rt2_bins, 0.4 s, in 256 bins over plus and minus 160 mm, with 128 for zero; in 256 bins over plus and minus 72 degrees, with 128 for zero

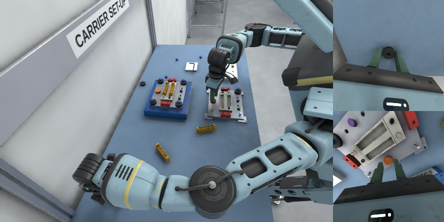R 450 42 51, 0 0 -100, -5 100 0, 30. L 525 653 17, 0 -1 -100, -97 -23 0, 37. Base. Camera 195 707 670, 46 -53 -71, -81 -58 -9

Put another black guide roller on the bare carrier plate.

0 129 123 129 128 128 128 162 128 128 130 128 128 128 202 128 128 128
